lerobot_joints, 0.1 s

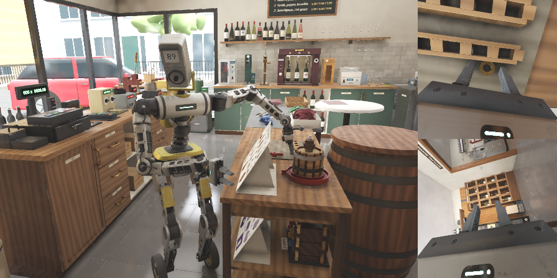R joints 23 8 -50 92 125 42 -16, 565 11 143, 98 19 0, 0 1 -100, 35. L joints 74 114 -115 80 -77 39 8, 146 708 26, 16 19 -97, 73 -68 -1, 54. Torso joints 423. Base. Camera 1538 -542 645, -87 41 -28, 43 90 -2
{"right_j1.pos": 22.7, "right_j2.pos": 7.9, "right_j3.pos": -50.4, "right_j4.pos": 92.4, "right_j5.pos": 124.7, "right_j6.pos": 41.5, "right_j7.pos": -15.5, "right_grip.pos": 32, "left_j1.pos": 73.9, "left_j2.pos": 113.6, "left_j3.pos": -114.8, "left_j4.pos": 79.6, "left_j5.pos": -76.6, "left_j6.pos": 38.7, "left_j7.pos": 7.8, "left_grip.pos": 49, "t1.pos": 423.0, "forward.pos": 0.0, "left.pos": 0.0, "turn_left.pos": 0.0}

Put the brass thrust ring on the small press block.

{"right_j1.pos": 22.7, "right_j2.pos": 7.9, "right_j3.pos": -50.4, "right_j4.pos": 92.4, "right_j5.pos": 124.7, "right_j6.pos": 41.5, "right_j7.pos": -15.5, "right_grip.pos": 32, "left_j1.pos": 73.8, "left_j2.pos": 113.6, "left_j3.pos": -114.7, "left_j4.pos": 79.6, "left_j5.pos": -76.6, "left_j6.pos": 38.7, "left_j7.pos": 7.8, "left_grip.pos": 13, "t1.pos": 423.0, "forward.pos": 0.0, "left.pos": 0.0, "turn_left.pos": 0.0}
